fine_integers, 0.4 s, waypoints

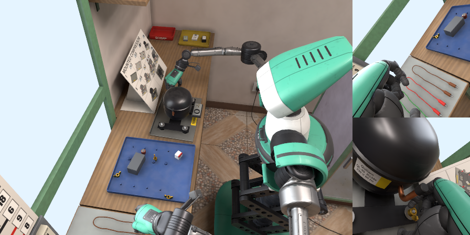R 535 -383 864, 0 0 -100, 60 80 0, 26, tips 15 16 124, 16 70 125, 6 44 74, -10 40 66, -21 39 59. L 487 417 1038, 2 0 -100, -87 49 -2, 27, tips 16 -18 106, 17 -76 107, 6 -43 74, -10 -40 66, -21 -39 59. Base. Camera 374 719 1848, 9 -68 -73, -99 -14 0
53477,-38298,86362,-9871,-29782,-49,2584,1549,1623,12417,1649,7044,12489,604,4371,7386,-984,4028,6559,-2097,3878,5929,48708,41668,103787,-15842,26987,-167,2668,1648,-1790,10647,1659,-7581,10737,618,-4334,7399,-1004,-4028,6566,-2121,-3851,5946,0,0,0

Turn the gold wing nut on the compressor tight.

55571,-40247,86233,-9849,-29788,-50,3099,1554,1613,12416,1540,8083,12554,575,4404,7364,-992,4023,6543,-2142,3900,5889,48780,41700,103739,-15847,26994,-171,2670,1613,-1744,10687,1674,-7505,10729,620,-4320,7348,-1012,-4026,6532,-2046,-3871,5883,11,-11,4
